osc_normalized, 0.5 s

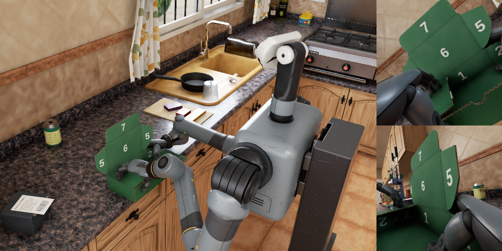R 612 -114 927, -12 84 -52, 81 38 44, 51, tips 18 15 120, 27 83 124, 6 83 125, -16 83 121. L 532 42 966, 36 -1 -93, -93 -2 -36, 78, tips 16 0 123, 28 -94 125, 6 -95 124, -17 -91 121. Base. Camera -200 928 1866, 43 -75 -50, -85 -52 4

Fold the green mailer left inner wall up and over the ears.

[0.000, 0.000, 0.000, 0.000, 0.000, 0.000, -0.38, 0.000, 0.000, 0.000, 0.000, 0.000, 0.007, 0.000, 0.000, 0.000, 0.000, 0.000, 0.000, 0.008, -0.022, -0.014, 0.015, 0.109, -0.013, -0.35, -0.004, -0.018, 0.001, 0.000, 0.007, 0.000, 0.000, 0.000, 0.000, 0.000, 0.000, 0.000, 0.000, 0.000, 0.000]
